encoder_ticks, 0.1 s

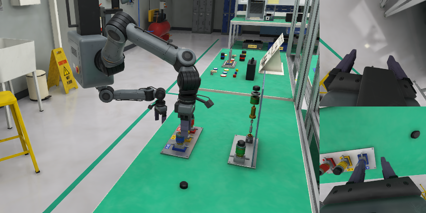R joints 15 134 -60 90 -51 43 -60, 164 -750 928, 0 1 -100, -69 -72 -1, 47. L joints 12 -6 -24 82 -7 -95 31, 461 41 565, 0 0 -100, 0 -100 0, 94. Torso joints 253. Base. Camera -407 -1630 1468, 42 82 -39, 89 -46 0
2217,3571,1368,3071,1471,2533,1362,47,2180,1981,1778,2982,1971,966,2402,94,253,0,0,2048

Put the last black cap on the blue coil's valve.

2182,3538,1320,2955,1495,2587,1292,47,2180,1981,1777,2982,1972,966,2402,94,253,0,0,2048
